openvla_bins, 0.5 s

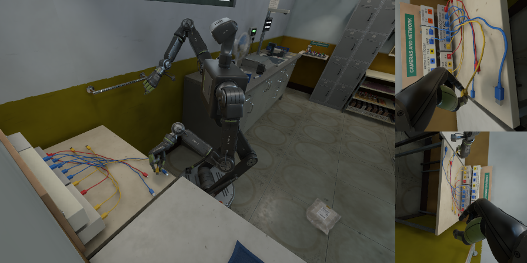R -339 -260 1171, -74 58 35, 10 60 -79, 13, tips 15 27 125, 15 67 125, 6 44 74, -10 40 66, -22 39 59. L -200 186 878, 3 99 -10, 99 -1 17, 2, tips 15 -34 124, 16 -58 126, 6 -43 67, -10 -40 59, -21 -40 53. Base. Camera 763, 9 -80 -59

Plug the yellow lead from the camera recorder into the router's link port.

127 128 128 128 128 128 34 128 128 128 128 128 128 128 128 128 128 128 128 128 128 128 54 146 92 121 185 170 0 130 119 123 130 138 122 128 127 125 127 127 127 128 127 127 128 128 128
